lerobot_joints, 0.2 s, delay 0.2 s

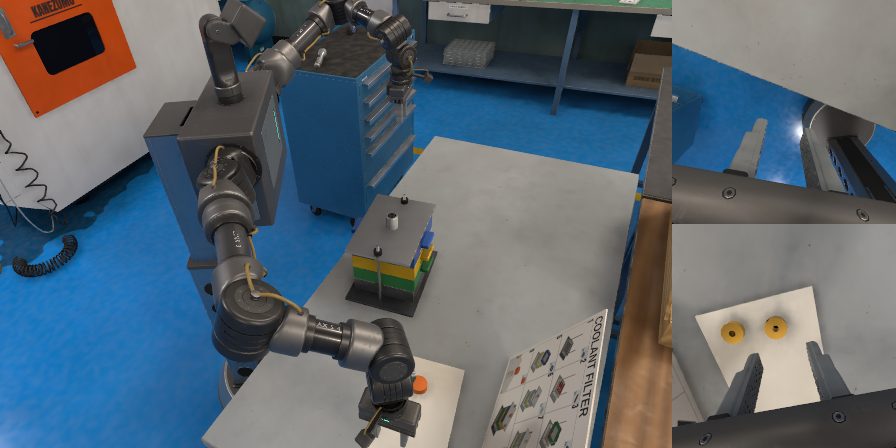R joints 101 78 -125 87 -66 4 -149, 392 -629 85, -1 1 -100, -93 37 1, 46. L joints 125 45 -126 108 -73 20 -52, 498 360 277, 0 0 -100, -35 -94 0, 35. Torso joints 795. Base. Camera 379 -1093 1041, -8 76 -64, 100 2 -9
{"right_j1.pos": 101.5, "right_j2.pos": 77.6, "right_j3.pos": -125.5, "right_j4.pos": 87.1, "right_j5.pos": -66.2, "right_j6.pos": 4.1, "right_j7.pos": -148.7, "right_grip.pos": 42, "left_j1.pos": 125.0, "left_j2.pos": 44.6, "left_j3.pos": -125.8, "left_j4.pos": 107.8, "left_j5.pos": -73.4, "left_j6.pos": 20.2, "left_j7.pos": -52.0, "left_grip.pos": 32, "t1.pos": 794.7, "forward.pos": 0.0, "left.pos": 0.0, "turn_left.pos": 0.0}

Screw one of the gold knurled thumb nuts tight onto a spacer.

{"right_j1.pos": 94.3, "right_j2.pos": 75.4, "right_j3.pos": -126.7, "right_j4.pos": 81.3, "right_j5.pos": -57.8, "right_j6.pos": 6.1, "right_j7.pos": -152.1, "right_grip.pos": 42, "left_j1.pos": 125.0, "left_j2.pos": 44.6, "left_j3.pos": -125.7, "left_j4.pos": 107.7, "left_j5.pos": -73.4, "left_j6.pos": 20.2, "left_j7.pos": -52.0, "left_grip.pos": 32, "t1.pos": 794.7, "forward.pos": 0.0, "left.pos": 0.0, "turn_left.pos": 0.0}
